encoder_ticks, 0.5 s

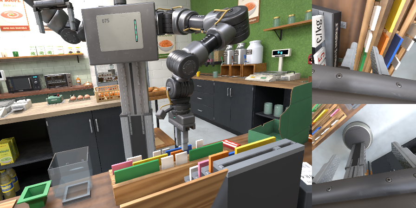R joints 138 35 -91 138 -76 46 -161, 332 -198 599, 0 0 -100, 0 -100 0, 110. L joints 76 32 -112 99 -62 -16 88, 459 241 150, 0 -1 -100, -93 -38 0, 30. Torso joints 930. Base. Camera 1046 184 447, -97 -4 -23, -2 100 -8
3614,2443,1016,3613,1186,2566,212,110,2918,2416,768,3180,1344,1868,3045,30,930,0,0,2048

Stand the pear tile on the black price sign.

3615,2444,1016,3614,1186,2566,213,110,2893,2410,763,3175,1358,1846,3044,30,930,0,0,2048
